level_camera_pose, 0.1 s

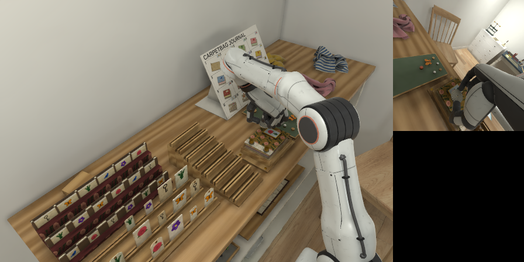R 234 734 889, -5 100 6, 97 6 -24, 20, tips 24 38 154, 24 94 157, 9 63 91, -14 60 81, -31 59 74. Base. Camera 1634, -2 65 76, 100 3 0
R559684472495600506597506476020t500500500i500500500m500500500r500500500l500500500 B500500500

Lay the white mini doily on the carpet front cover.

R559686460498600501590502457004t500504499i500496499m500500501
